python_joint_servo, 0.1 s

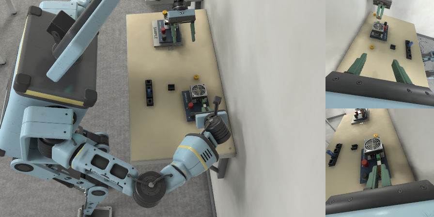R joints 103 34 -79 80 -57 57 -63, 585 -53 57, -3 81 -58, 100 4 0, 9. L joints 112 65 -83 90 -42 68 -73, 533 273 119, 4 -81 -58, -100 -5 0, 68. Torso joints 385. Base. Camera 386 -881 1272, 2 57 -82, 100 -8 -3
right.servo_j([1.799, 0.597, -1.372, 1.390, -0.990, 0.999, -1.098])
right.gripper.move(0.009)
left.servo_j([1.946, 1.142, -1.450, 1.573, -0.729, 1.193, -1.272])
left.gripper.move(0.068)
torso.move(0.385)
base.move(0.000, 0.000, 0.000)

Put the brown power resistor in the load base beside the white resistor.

right.servo_j([1.794, 0.597, -1.372, 1.387, -0.991, 0.998, -1.102])
right.gripper.move(0.000)
